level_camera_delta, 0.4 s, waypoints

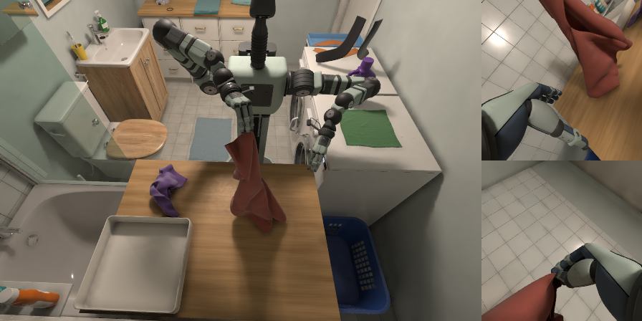R 26 471 452, 26 63 -73, 23 -78 -58, 0, tips 7 39 102, 18 38 104, 2 47 108, -11 38 103. L 304 785 558, -12 95 -27, 41 30 86, 81, tips 13 10 103, 18 -89 104, 3 -89 105, -11 -90 102. Base. Camera 1821, 0 81 58, 100 0 0

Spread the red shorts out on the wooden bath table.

R499462500500500500500t512536474i498478486m503480489r500500500 L500462500500500500500 B500500500
